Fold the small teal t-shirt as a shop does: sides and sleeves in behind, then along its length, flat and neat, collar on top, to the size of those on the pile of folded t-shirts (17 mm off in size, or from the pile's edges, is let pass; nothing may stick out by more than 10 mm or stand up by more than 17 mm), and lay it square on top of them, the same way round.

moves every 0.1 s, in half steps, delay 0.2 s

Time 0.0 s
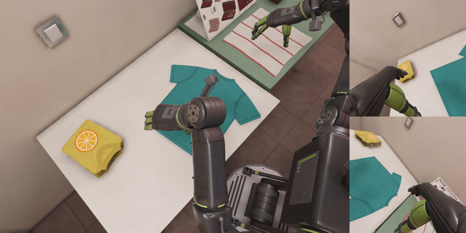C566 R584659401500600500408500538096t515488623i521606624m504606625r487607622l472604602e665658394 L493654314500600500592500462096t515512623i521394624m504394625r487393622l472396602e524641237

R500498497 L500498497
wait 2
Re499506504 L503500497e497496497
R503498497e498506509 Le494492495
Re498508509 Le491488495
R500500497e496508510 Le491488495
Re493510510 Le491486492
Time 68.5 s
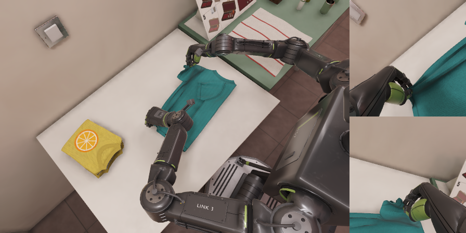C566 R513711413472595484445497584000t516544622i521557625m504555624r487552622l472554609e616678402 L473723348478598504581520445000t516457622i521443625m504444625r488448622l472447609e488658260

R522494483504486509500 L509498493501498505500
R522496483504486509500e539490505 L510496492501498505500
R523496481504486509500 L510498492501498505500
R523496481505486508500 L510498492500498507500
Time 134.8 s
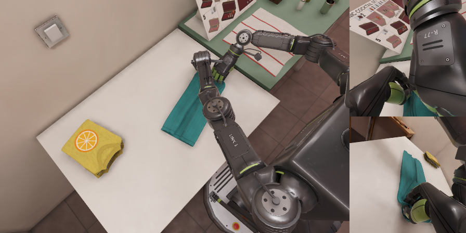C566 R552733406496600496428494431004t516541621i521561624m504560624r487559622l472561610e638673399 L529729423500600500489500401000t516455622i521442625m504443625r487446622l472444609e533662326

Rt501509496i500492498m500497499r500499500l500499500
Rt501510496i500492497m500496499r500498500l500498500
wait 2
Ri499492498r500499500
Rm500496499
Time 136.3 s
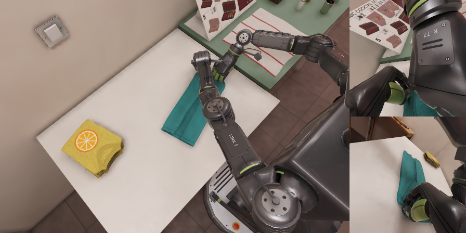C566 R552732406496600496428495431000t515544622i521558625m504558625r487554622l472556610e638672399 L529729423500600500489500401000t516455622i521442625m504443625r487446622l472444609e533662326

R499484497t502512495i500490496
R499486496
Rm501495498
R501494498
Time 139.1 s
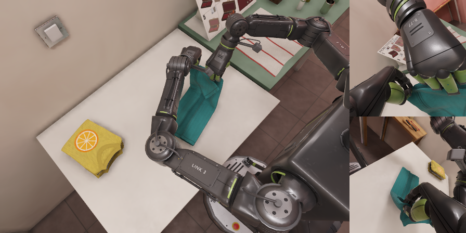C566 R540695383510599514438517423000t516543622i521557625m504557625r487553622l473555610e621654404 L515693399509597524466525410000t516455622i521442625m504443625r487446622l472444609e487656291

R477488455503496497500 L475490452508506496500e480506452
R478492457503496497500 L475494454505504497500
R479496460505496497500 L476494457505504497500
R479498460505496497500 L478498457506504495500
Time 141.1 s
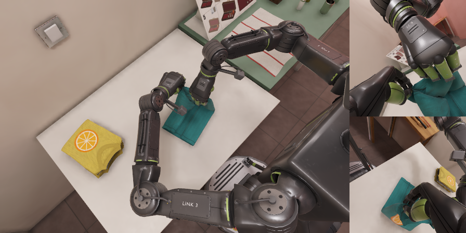C566 R526694359517595525447530421000t516543622i521557625m504556625r487553622l473554610e598651396 L500693373518592536459540418000t516455622i521442625m504443625r487446622l472444609e480664262

hold
hold
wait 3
R510494509 L509494511497498501500
R514490521497502501500 L516490522
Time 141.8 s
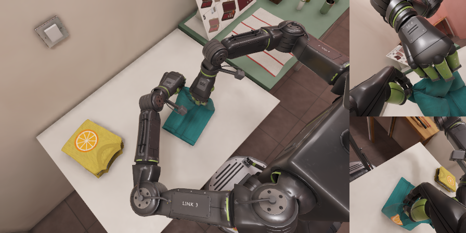C566 R526694359517595525447530421000t516543622i521557625m504556625r487553622l473554610e598651396 L500693373518592536459540418000t516455622i521442625m504443625r487446622l472444609e480664262

R518490529497504503500 L522488530497498503500
R522492530495504503500 L523490533494496505500
R523492533495504503500 L525490535494496505500
R523492534497502503500 L524492537495496503500e505482545
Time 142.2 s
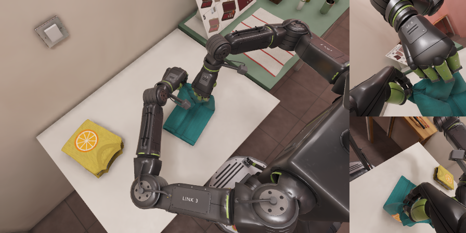C566 R530693364516596522444527421000t516543622i521557625m504556625r487553622l473554610e603651399 L503691379516593533460537416000t516455622i521442625m504443625r487446622l472444609e481661269

R524494537497502503500 L525494539495496503500
R526496538494504505500 L527496542494496505500
R525500539494504505500 L528500544492494504500
R527504542495504503500 L530504545492494504500
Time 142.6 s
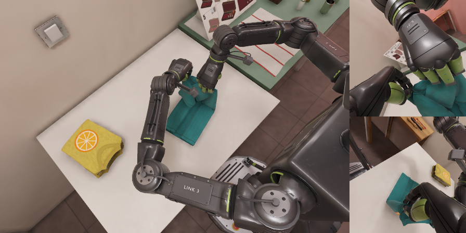C566 R534692371514597519442524422000t516543622i521557625m504556625r487553622l473554610e609652401 L508690386513594530462533414000t516455622i521442625m504443625r487446622l472444609e482659276

R526508544494504505500 L530506545492494504500
R526510544494504505500 L530510545492494504500
R529514543494504505500 L530514545492494504500
R527518542494504505500r500499500 L528518544495494503500
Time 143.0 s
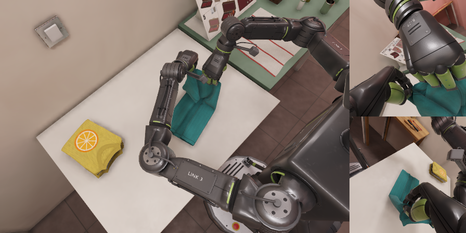C566 R540694382511598514439518423000t516543622i521557625m504556625r487553622l473554610e620655404 L514693398509597524465526410000t516455622i521442625m504443625r487446622l472444609e487656291

R525522541494506505500e535510503 L529522543495494503500
R521524538496506505500e533506502 L527526540492494504500
R521528534496504505500 L526528538492494504500
R521530534494504505500 L523530534493494502500
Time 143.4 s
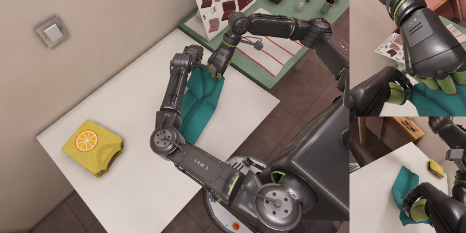C566 R545699391508599509435512425000t516543622i521557625m504556625r487552622l473554610e629657405 L520698408506598519469520407000t516455622i521442625m504443625r487446622l472444609e495656303

R518532531494504505500 L522534530493494502500
R514532528496504505500 L519534527492494504500
R514532523497504503500 L517534524495494503500
R514532521497504503500 L514534521495494503500
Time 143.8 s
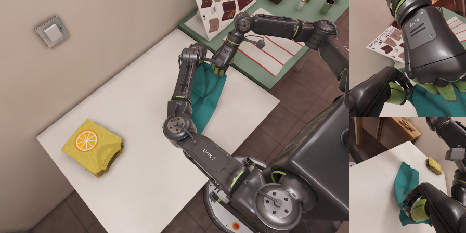C566 R548706398505600505433507426000t516543622i521557625m504556625r487552622l473554610e633660404 L524705414504599513472514405000t516455622i521442625m504443625r487446622l472444609e502657310

R512532516496504505500 L514534517495494503500
R508532513496504505500 L512532514495494503500
R507530513497502503500 L509532511495494503500
R505530510497502503500 L506530508496494501500
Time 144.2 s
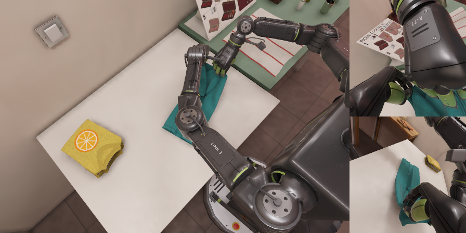C566 R551715403501600502430502428000t516543622i521557625m504556625r487552622l473554610e638664403 L528714420502600508477509403000t516455622i521442625m504443625r487446622l472444609e513659318

R505528506497502503500 L505528506496494501500
R503522503499502502500 L506524502496494501500
R502512501499502502500 L504512499
L501502496
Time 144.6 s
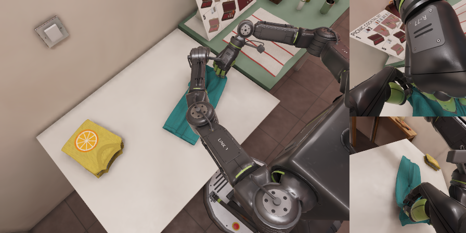C566 R552721405499600500429499429000t516543622i521557625m504556625r487552622l473554610e638667402 L529721422501600504481505402000t516455622i521442625m504443625r487446622l472444609e521661322

hold
hold
hold
L501496496
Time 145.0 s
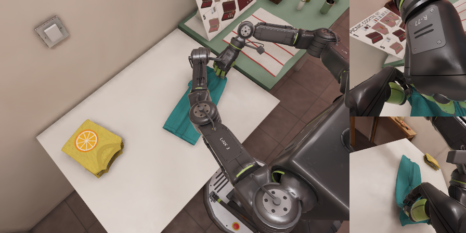C566 R552722405499600499429498429000t516543622i521557625m504556625r487552622l473554610e638668401 L529722422501600504481504402000t516455622i521442625m504443625r487446622l472444609e522661322

hold
R499496496
hold
hold
R499498497
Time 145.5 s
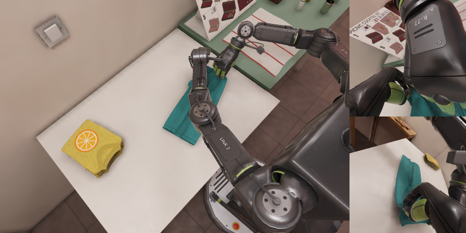C566 R552722405499600499429498429000t516543622i521557625m504556625r487552622l473554610e638668401 L529721422501600504481504402000t516455622i521442625m504443625r487446622l472444609e522661322

hold
R501502498 L501500496
R503508499 L501506498499498502500
R504516501500502500500 L503512499497496501500
R505522504499502502500 L504518501497494501500
R505526504499502502500 L502520501497494501500
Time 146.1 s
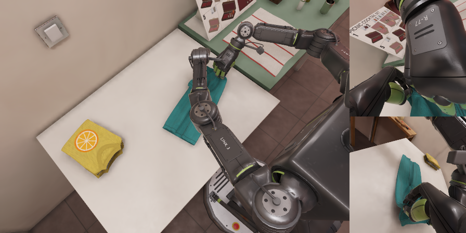C566 R552723406499600499429498430000t516543622i521557625m504556625r487552622l473554610e638668401 L529723423500600504482504402000t516455622i521442625m504443625r487446622l472444609e524661323

R506526502 L502520501497494501500
R506522502499502502500 L503514497498496499500
R504518501 L504506495498498499500
R502512501 L500500494
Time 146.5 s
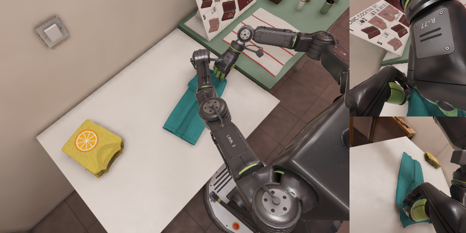C566 R553729407498600499428497430000t516543622i521557625m504556625r487552622l473554610e639671400 L529727424500600502486502401000t516455622i521442625m504443625r487446622l472444609e531662326

hold
hold
hold
hold
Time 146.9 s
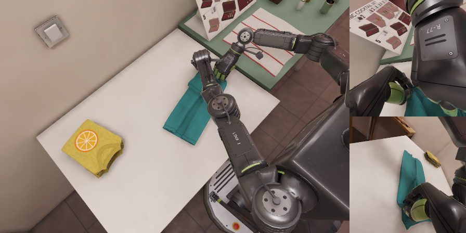C566 R554732407497600498428497431000t516544622i521557625m504556625r487552622l473554610e639672399 L530729424500600501487501401000t516455622i521442625m504443625r487446622l472444609e537661328

hold
R503500499
Re497494503
Le492502498
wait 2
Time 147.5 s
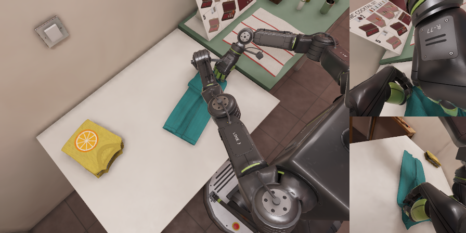C566 R554732407497600498428497431000t516544622i521558625m504556625r487552622l473554610e639671400 L530729424500600501487501401000t516455622i521442625m504443625r487446622l472444609e536661328

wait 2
Rt501510496i499491497m500496498r500501500l500501500
Rt500502499i499496498m500499499r500504500l500504500
Rt499493502i500501500m500503500r500508500l499508500
Rt499490502i500503500m500504500r500508500l499508500
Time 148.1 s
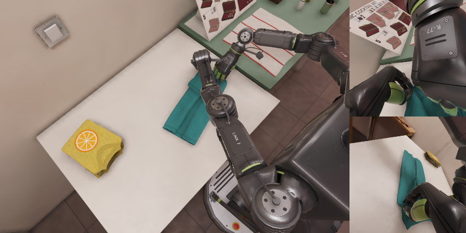C566 R554732407497600498428497431000t516543622i521558625m504557625r487553622l473555610e639671400 L530729424500600501487501401000t516455622i521442625m504443625r487446622l472444609e535661328

Rt499489503i500503501m500504501l500506500
Rt500491502m500502501
R499496496t500489501i500504500m500504500r500505500l501505500
R499492496i500504500
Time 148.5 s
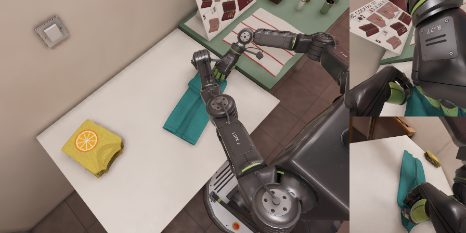C566 R554732407497600498428497431011t515534624i521560625m504560625r487561622l472563610e639671400 L530729424500600501487501401000t516455622i521442625m504443625r487446622l472444609e535661327

R501490498498502499500t500492500i500504500m500504500
R503488499497504501500t500498499
R505486497499506504500t500502499i500502500m500502500r500502500l500502500
R506484494499508504500
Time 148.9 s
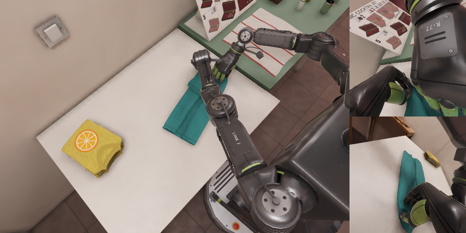C566 R554731407497600497427496432025t515524625i521564625m504564625r487565622l473567610e639671400 L529729424500600501487501401000t516455622i521442625m504443625r487446622l472444609e535661328

R506484494497508503500i500502500m500502500r500502500l500502500
R506484495497510503500
R505486497497510503500t500499500i500502500m500502500r500502500l500502500
R506486495497510503500
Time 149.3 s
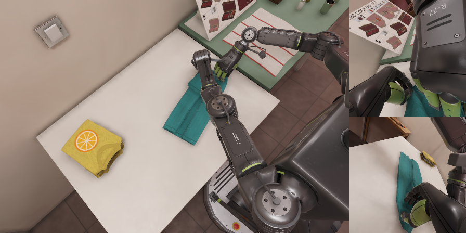C566 R555728407494600496423493436025t515527624i521566625m504566625r487567622l473569610e643670400 L530729424500600501487501401000t516455622i521442625m504443625r487446622l472444609e535661328

R504488495496514505500t500498501i500502500m500502500l500502500
R502490492497522510500
R502492486496526513500r500501500
R502492482496528513500i500501500m500501500l500501500
